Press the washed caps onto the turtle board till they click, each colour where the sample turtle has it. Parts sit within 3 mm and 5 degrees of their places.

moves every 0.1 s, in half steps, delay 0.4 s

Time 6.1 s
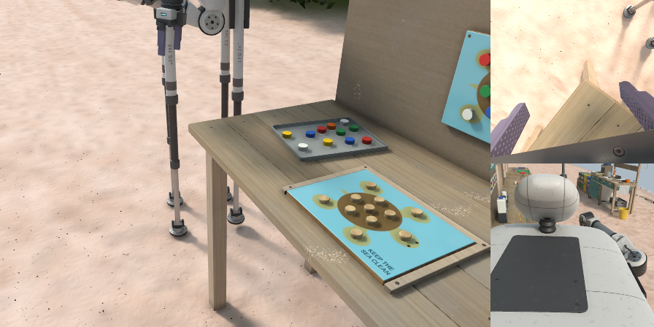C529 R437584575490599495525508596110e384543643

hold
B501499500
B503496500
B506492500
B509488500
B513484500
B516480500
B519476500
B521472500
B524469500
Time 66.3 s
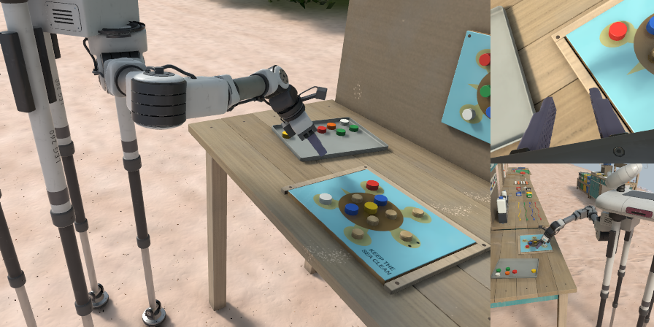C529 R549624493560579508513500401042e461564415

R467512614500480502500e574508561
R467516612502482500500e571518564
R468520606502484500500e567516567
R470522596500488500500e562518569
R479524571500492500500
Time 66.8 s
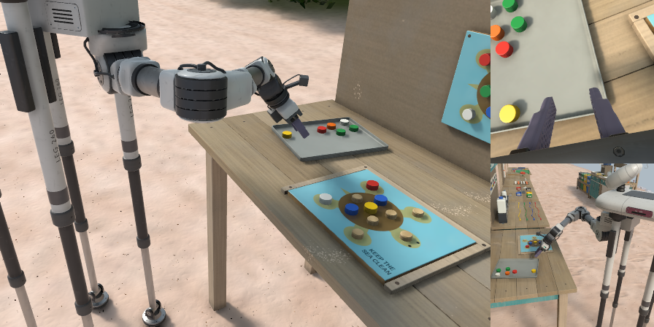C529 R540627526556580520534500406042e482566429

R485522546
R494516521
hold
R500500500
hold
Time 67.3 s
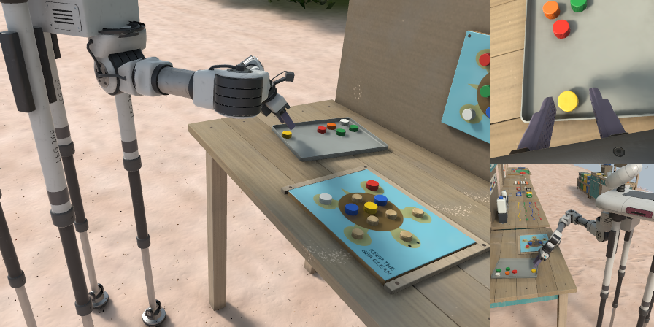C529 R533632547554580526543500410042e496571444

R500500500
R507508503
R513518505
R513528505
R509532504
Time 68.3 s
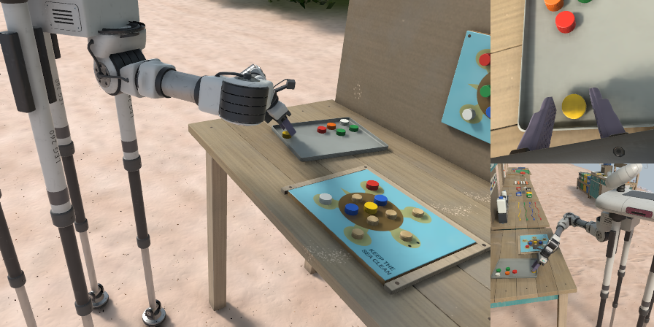C529 R536639549554580526543500410042e497575446

hold
R500500500500500500460
R500500500500500500460
R500500500500500500460
hold
hold
R500500500500500500468
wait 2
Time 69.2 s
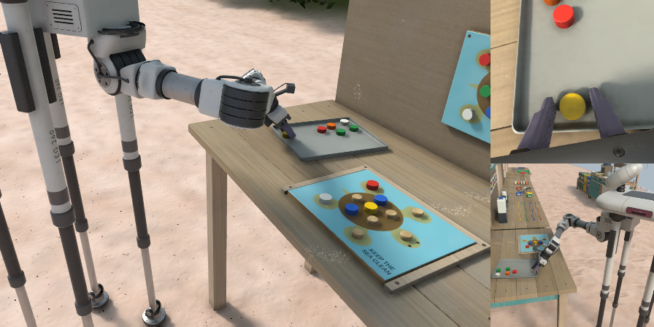C529 R536641549554580526543500410040e498577446

R500488500
R500470498
R503450482500502500500e488464486
R511440453500506500500e470448462
R516442424500510500500e452452442
R520458402500514500500
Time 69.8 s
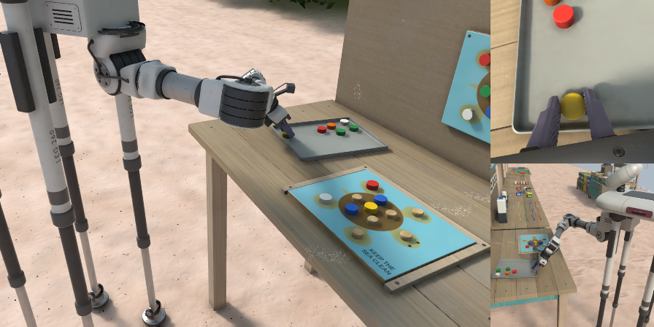C529 R536640549554580526543500410029e497575446

R525472391500516500500
R525482387500518500500
R525488387500520502500
R525492387498520500500
R526494385498522500500e431490455
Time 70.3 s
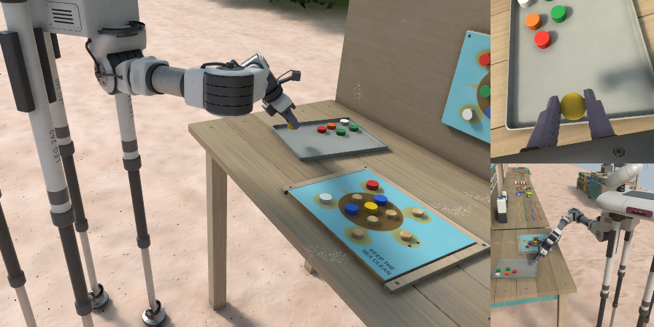C529 R538627535556580522537500407029e488567435

R524496384500524500500e430488459
R524498384500524500500
R524500382500524500500
R526502385500524500500
R526502385500524500500
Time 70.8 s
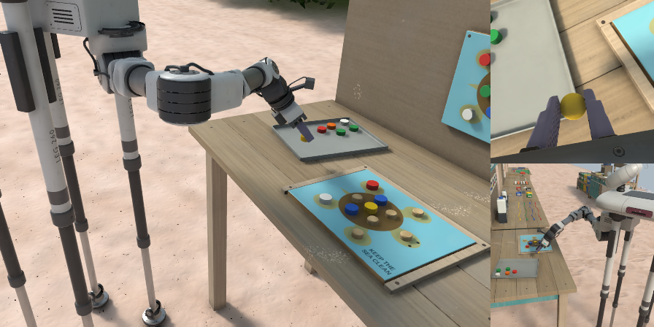C529 R545624503559580511518500402029e466563418

R524504384498522500500e454496483
R524506384498522500500e460498486
R524506384500522500500e465500489
R524508384500522500500
R523510386500520500500
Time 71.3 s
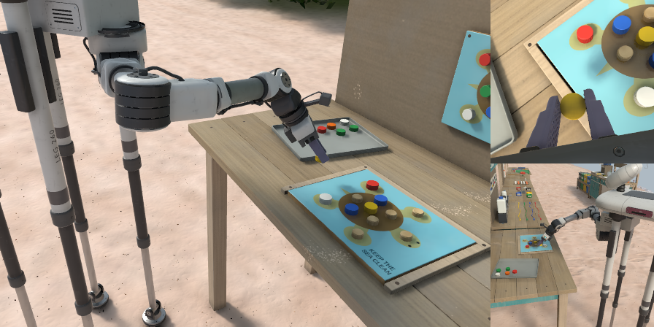C529 R550624476560580500499501400029e454564412

R523514388500518500500
R521516390500516500500
R519520396498514500500
R518522416498510500500
R513522441
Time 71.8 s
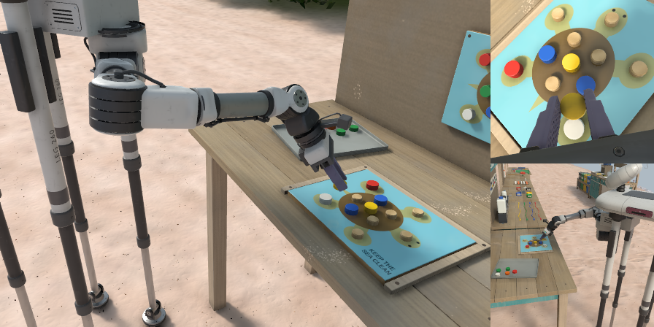C529 R557626443558580488478501402029e444565409

R508516467
R503508486
hold
hold
hold
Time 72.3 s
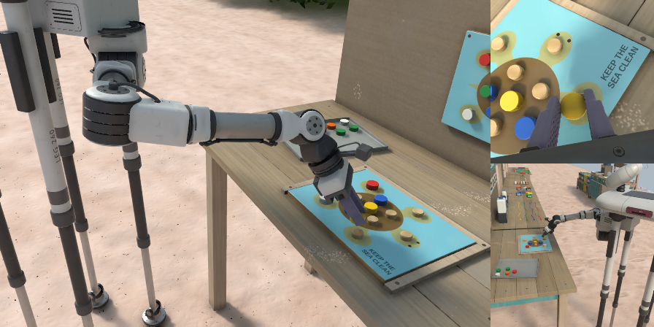C529 R561631422557580482470500405029e442569408

R500508500
R500516500
R500520500
R500516500
R500516500
R502516500
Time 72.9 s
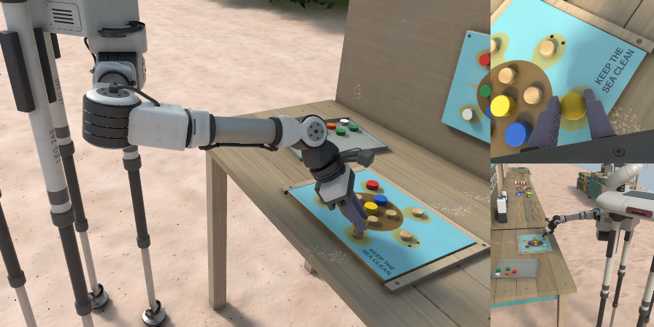C529 R561633420557580482470500405029e442570408

R502522500e504506501
R502526498
R502526498
R502532498502500502500
hold
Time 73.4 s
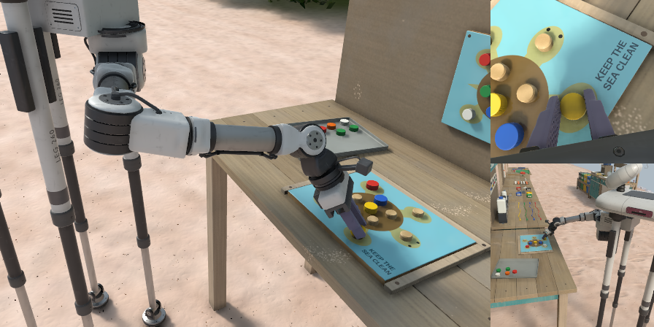C529 R561637420557580482470500405029e443573408

hold
hold
R500512500
R500500500
R500496500
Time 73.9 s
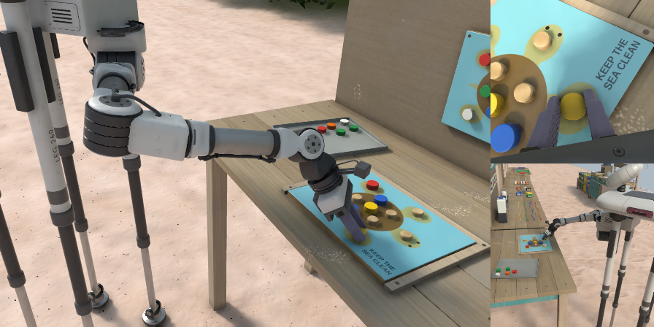C529 R561639420558579482470500405029e443574408

hold
R500496500
hold
hold
R500496500500500500510
R500496500500500500507
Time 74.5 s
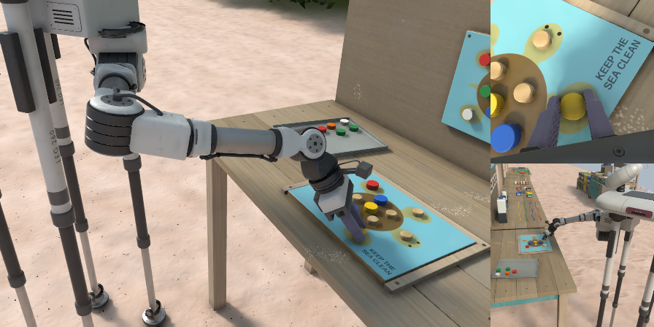C529 R561639420557580482470500405029e443573408

hold
hold
hold
hold
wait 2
R499480504
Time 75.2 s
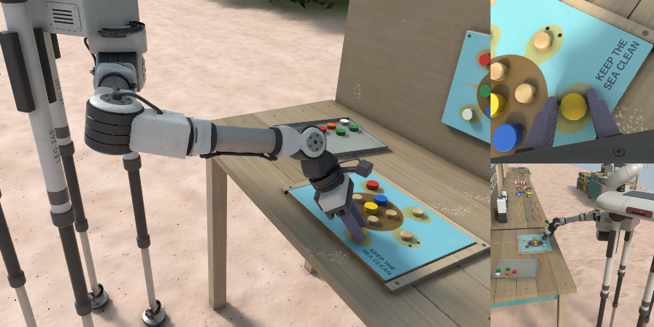C529 R561638420557580482470500405036e443572408

R500460510
R504450542500496500500
R508452575500492500506
R513464602500490498500
R514476612500488498500e542482514
R514486619500484498500e548484517
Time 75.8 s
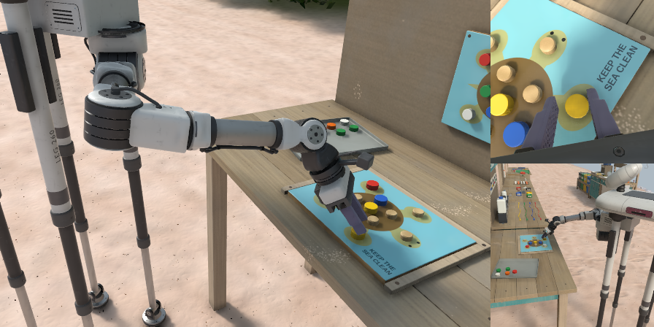C529 R561633422557580482470500405036e443570408

R514490619500482498500e551490520
R514494619500482498500e555498522
R514494619500480500500e558502525
R514496621500480498500e558502527
R514500621500480498500e561504532
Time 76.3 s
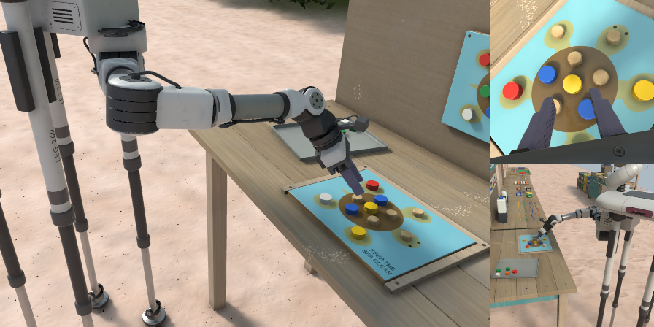C529 R565625449560579489481500402042e451565411

R514502619500480498500
R514500619500478498500
R512502618500478498500
R512504618500478498500
R512506618500480498500
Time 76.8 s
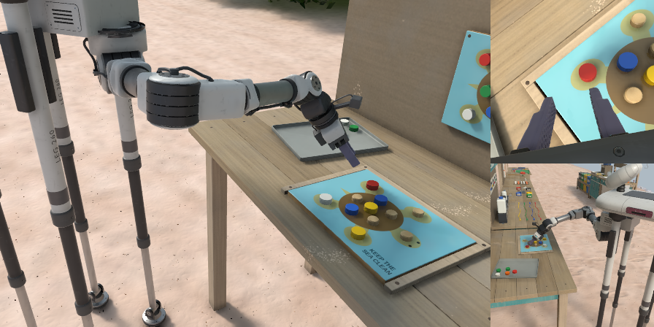C529 R569625483562578500500500400042e470565420

R514506621500480498500e564504561
R514508621500480498500
R512508618500482498500
R513510616500484498500
R513514616502484498500
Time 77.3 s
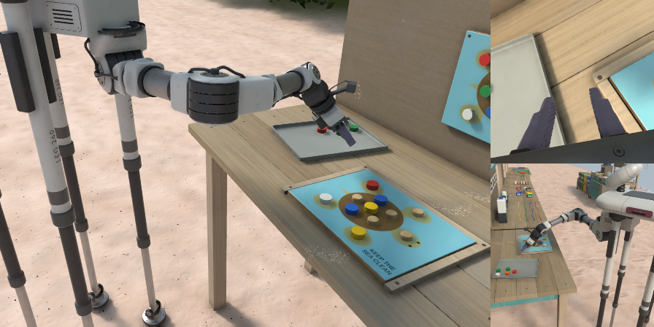C529 R573625511562578511517500402042e483568430

R512518612502486498500
R510520601500490498500
R506520576e531510563
R505520550500498500500
R502514523
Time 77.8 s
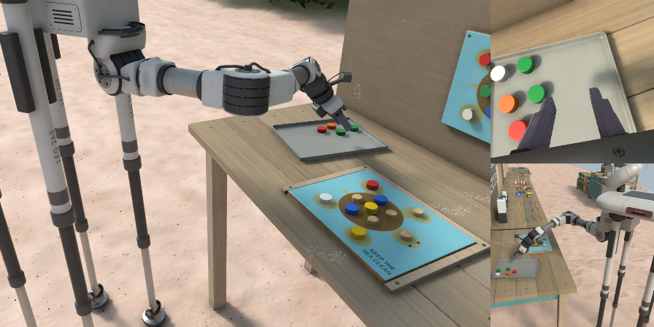C529 R577629544560577522533501406042e501572452

hold
R500500500
hold
R502500500
R508508501
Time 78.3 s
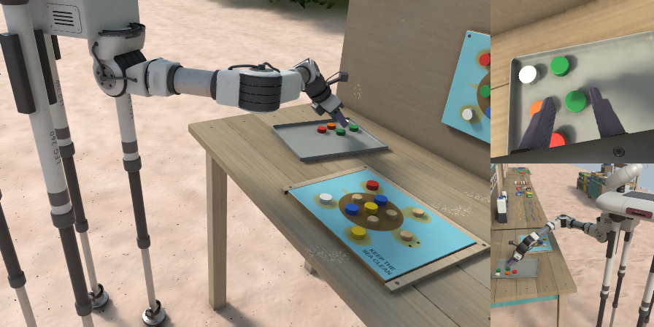C529 R578633556560577523536500407042e506574462

R513518505
R513528505
R510532502
R504530501
R502522500
R500512500
